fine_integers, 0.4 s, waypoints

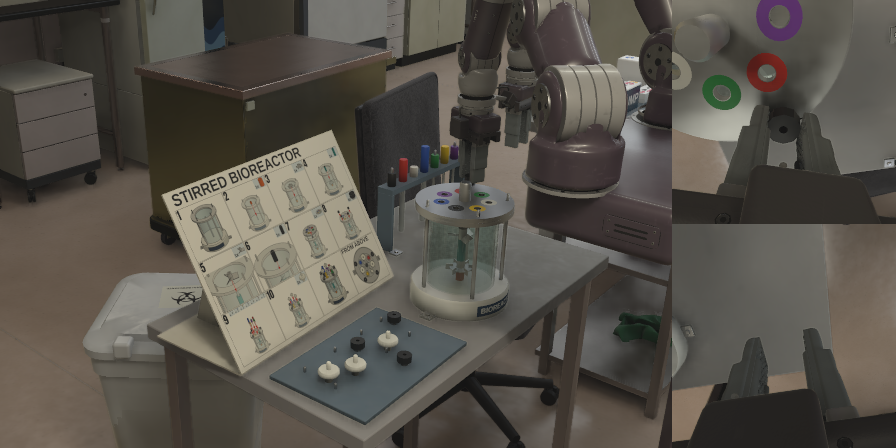R 413 -316 233, 0 0 -100, -1 -100 0, 30. L 381 -89 227, 0 0 -100, 92 -38 0, 24. Base. Camera -407 1241 782, 59 -70 -40, -76 -65 0
41347,-31647,23306,-31388,89,-49,3005,38128,-8888,22674,26105,17448,-61,2389,0,0,0

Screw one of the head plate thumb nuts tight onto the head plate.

41353,-31610,23310,-31393,89,-44,3005,38298,-8806,22686,31123,3922,21,0,1,12,2
